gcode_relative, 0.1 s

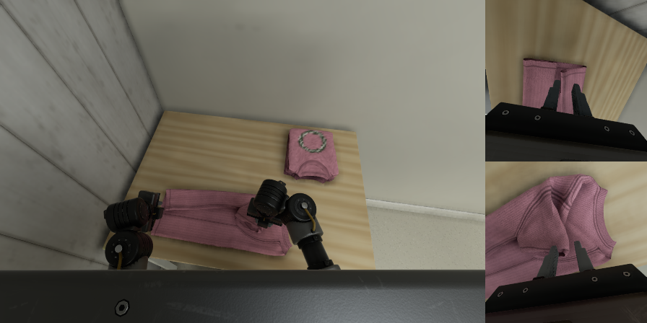R 360 -73 55, 0 0 -100, -32 -95 0, 32. L 389 282 102, 42 3 -91, 90 -18 41, 24. Base. Head 0 58. Camera 119 0 826, 53 0 -85, 0 -100 0

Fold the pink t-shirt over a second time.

T1 G91 G1 X0.1 Y0.4 Z-5.4
